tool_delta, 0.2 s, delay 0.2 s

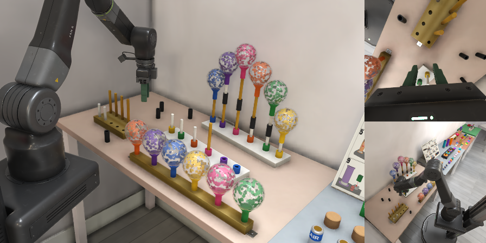R -122 491 1232, 0 100 0, 8 0 100, 38. Base. Camera 661, 2 43 90, 100 -4 0

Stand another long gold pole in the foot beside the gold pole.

R574544517500501500500
